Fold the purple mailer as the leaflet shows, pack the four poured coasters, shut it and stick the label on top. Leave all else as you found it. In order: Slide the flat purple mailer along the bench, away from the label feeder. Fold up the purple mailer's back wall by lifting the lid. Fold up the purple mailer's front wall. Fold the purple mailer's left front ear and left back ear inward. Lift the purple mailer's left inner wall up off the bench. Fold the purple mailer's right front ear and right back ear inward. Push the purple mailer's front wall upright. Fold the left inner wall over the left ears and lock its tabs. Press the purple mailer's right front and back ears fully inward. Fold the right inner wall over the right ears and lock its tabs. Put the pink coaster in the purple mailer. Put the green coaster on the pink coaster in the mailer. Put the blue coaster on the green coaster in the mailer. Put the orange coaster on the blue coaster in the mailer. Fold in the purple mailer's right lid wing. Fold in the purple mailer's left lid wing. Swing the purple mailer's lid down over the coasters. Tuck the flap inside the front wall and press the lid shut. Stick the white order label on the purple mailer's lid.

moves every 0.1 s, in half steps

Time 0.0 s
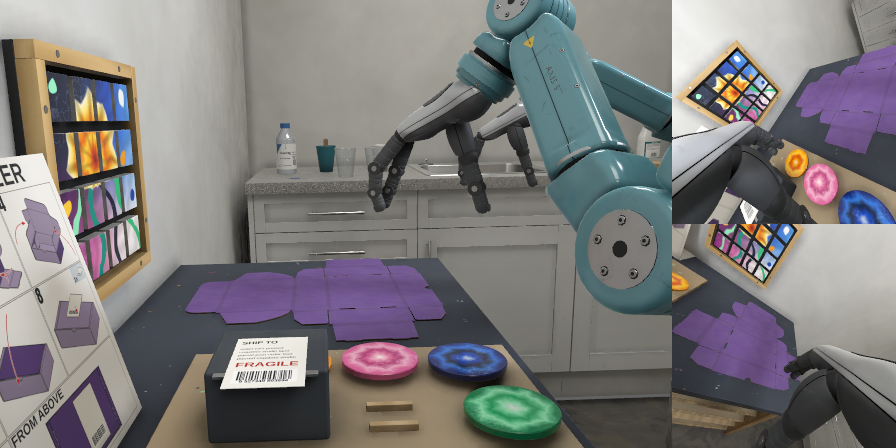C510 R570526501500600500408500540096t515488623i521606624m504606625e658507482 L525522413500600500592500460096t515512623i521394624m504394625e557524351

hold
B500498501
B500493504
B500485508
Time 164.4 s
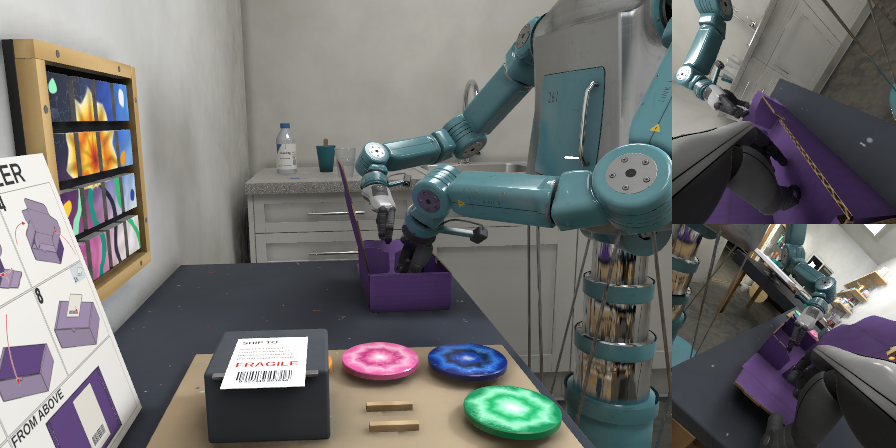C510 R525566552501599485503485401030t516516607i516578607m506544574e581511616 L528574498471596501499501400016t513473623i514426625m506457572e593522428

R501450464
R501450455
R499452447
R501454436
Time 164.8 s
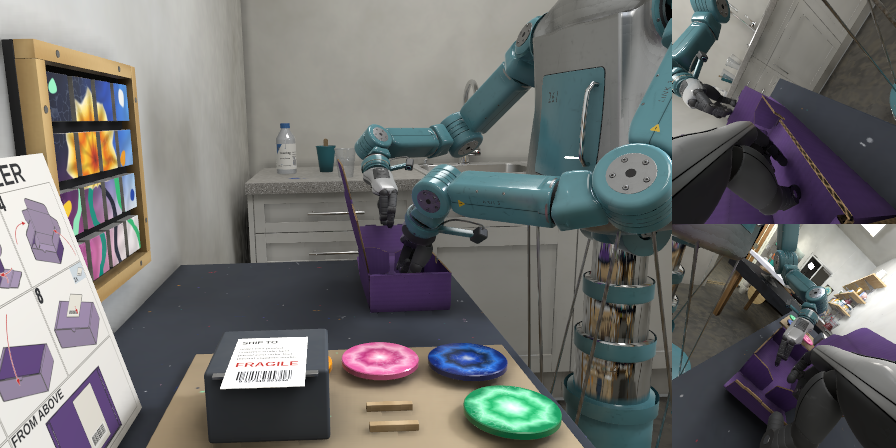C510 R525556543501599485503485401029t516517607i516578607m506544574e578510615 L528574498471596501499501400016t513473623i514426625m506457572e593522428

R503460426
R502470424
R502482424
R501494431
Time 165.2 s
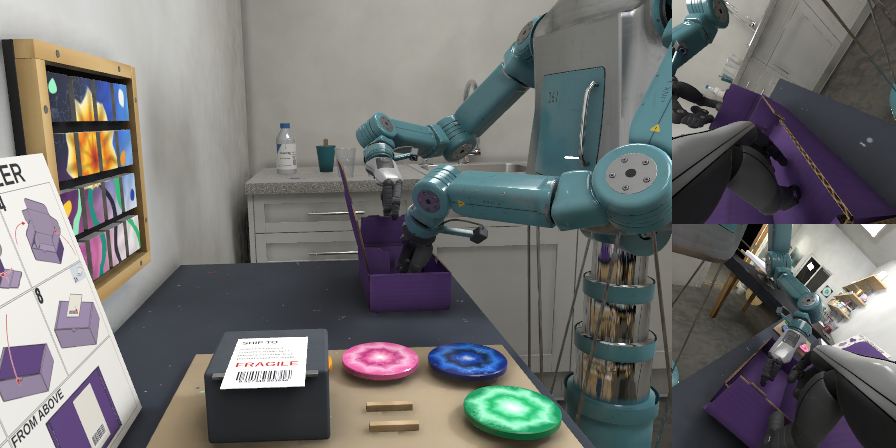C510 R526550527502599485503485401028t515517606i516578607m506544574e573512608 L528574498471596501499501400016t513473623i514426625m506457572e593522428

R501502440t500499500
R500490471
R499468507
R496460548498500501500
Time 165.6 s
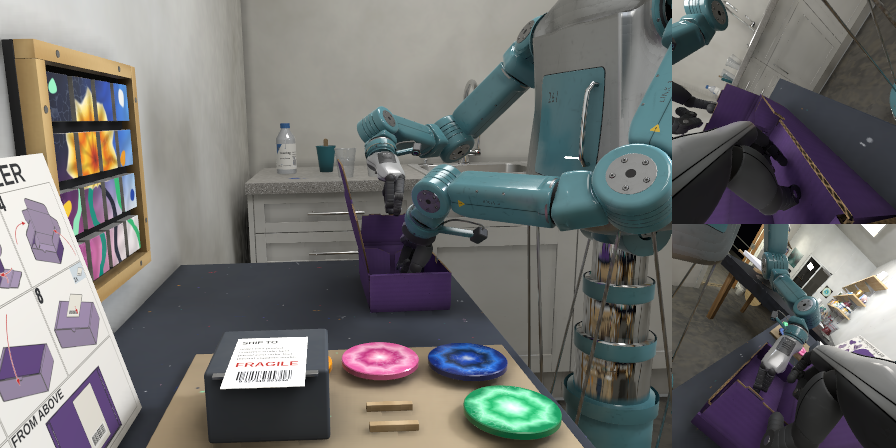C510 R526545524501599485503485401029t516516607i516578607m506544574e570512604 L528574498471596502499501400016t513473623i514426625m506457572e593522428

R494468576496500500500
R494482596495500498500
R494492605495500498500
R492504610496500500500
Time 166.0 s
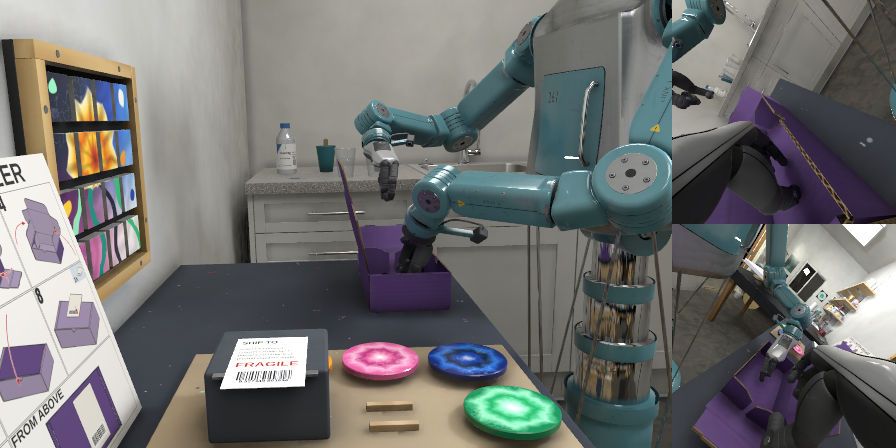C510 R525542544501598481503481402029t516516607i516578607m506544574e576507617 L528574498471596502499501400016t513473623i514426625m506457572e593522428

R491516608496500500500
R494528605
R494540600
R493542589e519484522
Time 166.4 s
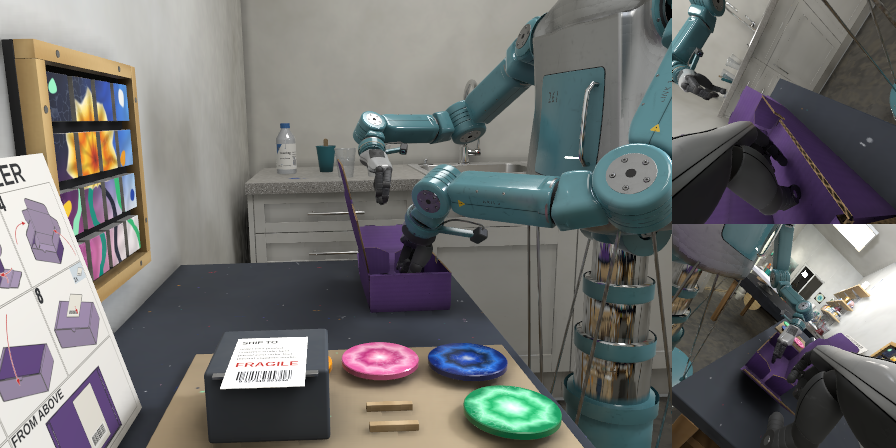C510 R524548566501598479503479402029t516516607i516578607m506544574e584502626 L528574498471596502499501400016t513473623i514426625m506457572e593522428

R495538573
R495524546
R498512519
hold
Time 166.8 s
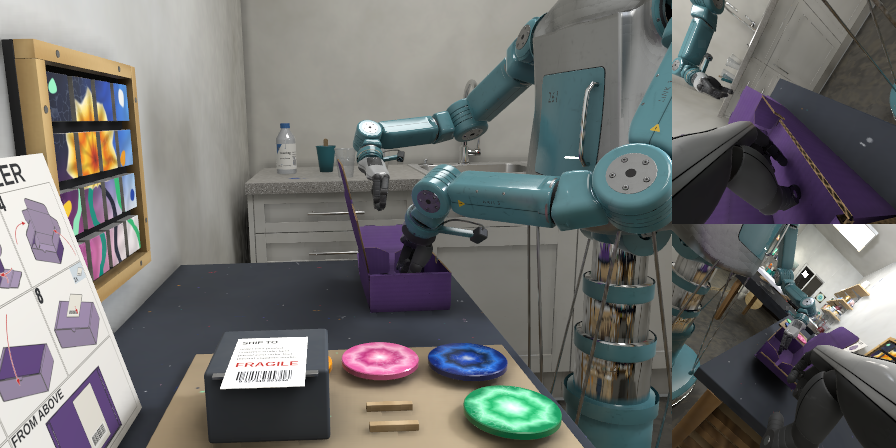C510 R524552575501598479503479402029t516516607i516578607m506544574e585501628 L528574498471596502499501400016t513473623i514426625m506457572e593522428

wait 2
Rt501499502i500502503
Rt502494510i498508512
Rt502485516i499519517
Rt498477514i500523512
